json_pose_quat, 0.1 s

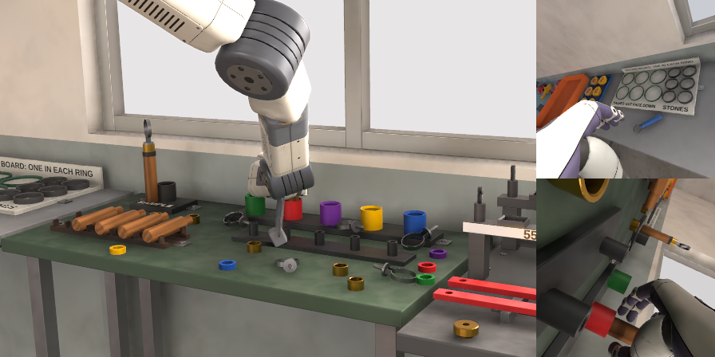R 499 -643 865, 67 -68 -31, 71 71 -2, 35, tips 16 22 124, 24 72 126, 6 72 125, -10 41 63, -22 40 58. L 609 -5 1147, 0 0 -100, -100 0 0, 96, tips 15 12 123, 21 -106 124, 4 -106 125, -13 -107 122, -28 -104 102. Base. Camera -955 -277 1220, 95 -21 -22, -23 -97 -3
{"right": {"position": [0.499, -0.643, 0.865], "rotation": [0.539, 0.303, 0.751, -0.232], "gripper": 0.035, "thumb": [0.016, 0.022, 0.124], "index": [0.024, 0.072, 0.126], "middle": [0.006, 0.072, 0.125], "ring": [-0.010, 0.041, 0.063], "little": [-0.022, 0.040, 0.058]}, "left": {"position": [0.609, -0.005, 1.147], "rotation": [0.000, 0.707, -0.707, 0.000], "gripper": 0.096, "thumb": [0.015, 0.012, 0.123], "index": [0.021, -0.106, 0.124], "middle": [0.004, -0.106, 0.125], "ring": [-0.013, -0.107, 0.122], "little": [-0.028, -0.104, 0.102]}, "base": [0.000, 0.000, 0.000]}

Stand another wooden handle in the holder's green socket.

{"right": {"position": [0.496, -0.640, 0.869], "rotation": [0.535, 0.303, 0.753, -0.232], "index": [0.024, 0.071, 0.126], "middle": [0.006, 0.073, 0.125], "ring": [-0.010, 0.041, 0.064]}}
